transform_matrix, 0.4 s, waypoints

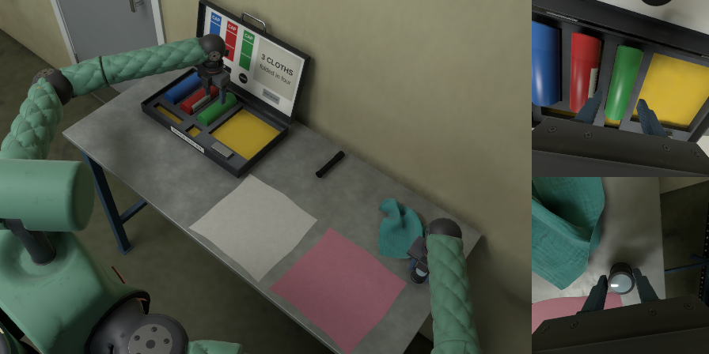R 785 -522 30, 0 0 -100, -1 -100 0, 45. L 868 362 103, 0 0 -100, 1 -100 0, 60. Base. Camera -34 -569 1317, 49 37 -79, 64 -77 3
right matrix: 1.000 -0.007 0.004 0.785 -0.007 -1.000 0.002 -0.522 0.004 -0.002 -1.000 0.030; gripper: 0.045
left matrix: 1.000 0.008 0.000 0.868 0.008 -1.000 0.002 0.362 0.000 -0.002 -1.000 0.103; gripper: 0.060
base: 0.000 0.000 0.000

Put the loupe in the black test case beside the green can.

right matrix: 1.000 -0.007 0.004 0.785 -0.007 -1.000 0.002 -0.522 0.004 -0.002 -1.000 0.032; gripper: 0.036
left matrix: 1.000 0.008 0.001 0.867 0.008 -1.000 0.001 0.357 0.001 -0.001 -1.000 0.103; gripper: 0.055
